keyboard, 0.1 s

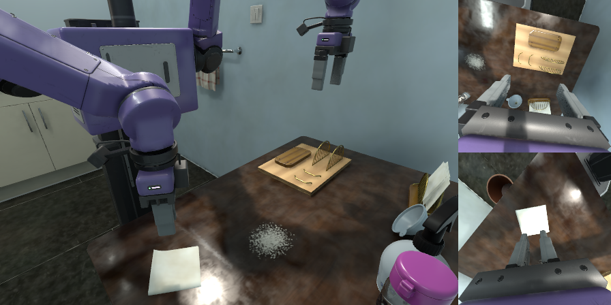R -115 297 316, 0 100 0, -17 0 99, 24. L 268 121 659, 0 100 0, 73 0 68, 94. Base. Camera 419, -1 45 89, 100 1 0

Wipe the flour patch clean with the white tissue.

R> f11
